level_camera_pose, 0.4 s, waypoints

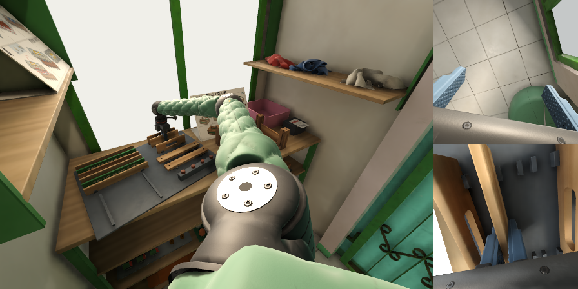R -329 628 981, 0 100 0, 67 0 -75, 8. L -525 610 -408, -11 98 -14, 7 15 99, 110. Base. Head -72 34. Camera 661, 0 56 83, 100 0 0
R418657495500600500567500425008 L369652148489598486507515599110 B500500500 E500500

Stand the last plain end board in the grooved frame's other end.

R423626494500600500560500420000
